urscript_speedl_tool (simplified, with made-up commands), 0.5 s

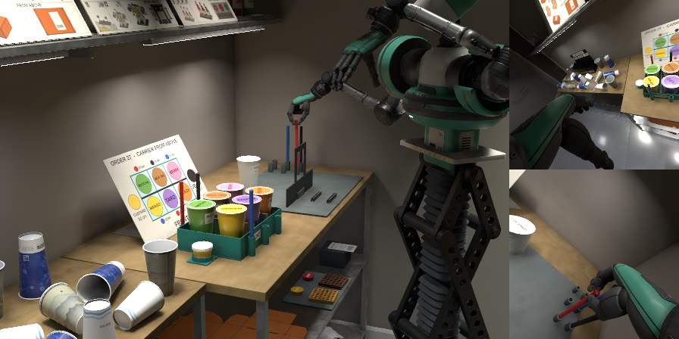R 176 520 2661, -13 99 3, -96 -13 26, 5, tips 17 43 121, 24 62 125, 7 63 126, -10 40 66, -21 39 59. L 256 224 1650, 0 100 0, 94 0 35, 96, tips 15 12 123, 21 -106 124, 4 -106 125, -13 -107 122, -28 -104 102. Base. Camera 754, 0 26 97, 100 1 0

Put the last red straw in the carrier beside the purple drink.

right: speedl(in_tool([0.202, 0.053, -0.085, -0.05, 0.01, -0.07]), a=5)
right: rq_move(255)
right: set_thumb([0.000, 0.000, 0.000])
right: set_index([0.000, 0.000, 0.000])
right: set_middle([0.000, 0.000, 0.000])
right: set_ring([0.000, 0.000, 0.000])
right: set_little([0.000, 0.000, 0.000])
left: speedl(in_tool([0.000, 0.000, 0.000, 0.00, 0.00, 0.00]), a=5)
left: rq_move(0)
left: set_thumb([0.000, 0.000, 0.000])
left: set_index([0.000, 0.000, 0.000])
left: set_middle([0.000, 0.000, 0.000])
left: set_ring([0.000, 0.000, 0.000])
left: set_little([0.000, 0.000, 0.000])
set_base([0.000, 0.000, 0.000])
